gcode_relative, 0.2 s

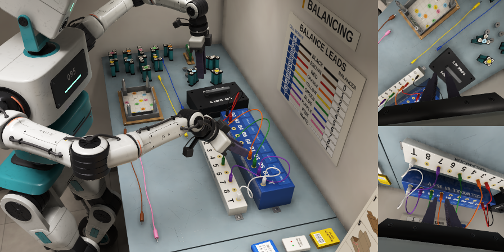R 667 58 142, 54 47 -70, -64 77 2, 24. L 458 400 192, 9 0 -100, 0 100 0, 24. Base. Camera 730 -879 982, -19 75 -63, 97 25 0

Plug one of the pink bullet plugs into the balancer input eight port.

T1 G91 G1 X-13.6 Y-12.8 Z30.7 A-0.3 B0.3 C0.5 S24.5
